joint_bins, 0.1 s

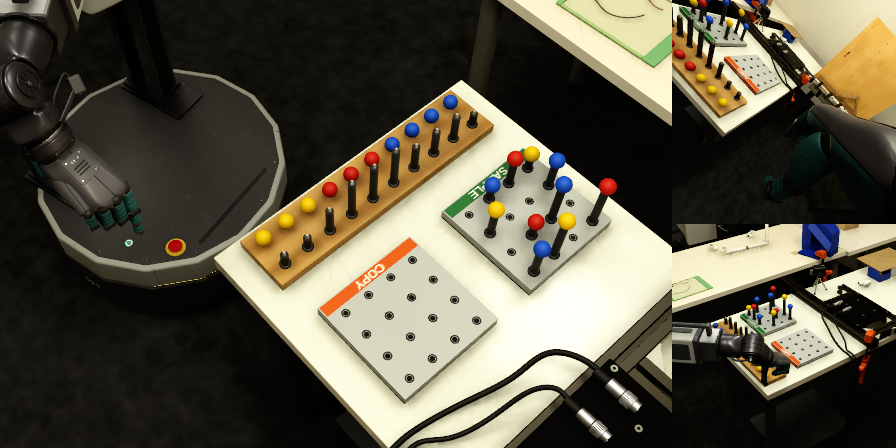R joints 57 91 34 31 -72 -61, 439 -418 199, 0 0 -100, 100 -2 0, 41, tips 15 8 122, 16 91 122, 6 36 87, -9 32 78, -19 32 71. Torso joints 628. Base. Camera 1087 -784 1239, -31 43 -85, 82 57 -1

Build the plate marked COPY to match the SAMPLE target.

120 124 123 125 137 136 84 128 129 128 128 126 128 128 128 128 128 128 128 128 128 128 128 128 128 128
